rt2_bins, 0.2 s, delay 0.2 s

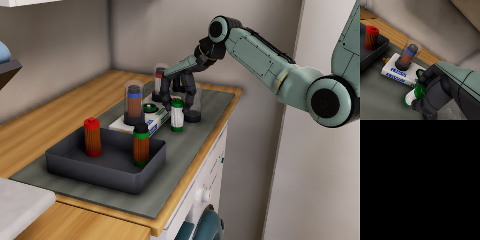R 601 -50 84, 0 0 -100, 99 15 0, 31, tips 19 28 149, 31 78 151, 8 78 150, -13 48 80. Camera -35 692 474, 59 -70 -41, -75 -66 4

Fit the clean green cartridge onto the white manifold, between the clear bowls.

0 128 128 135 128 128 128 225 128 129 128 128 127 127 128 128 128 128 128 126
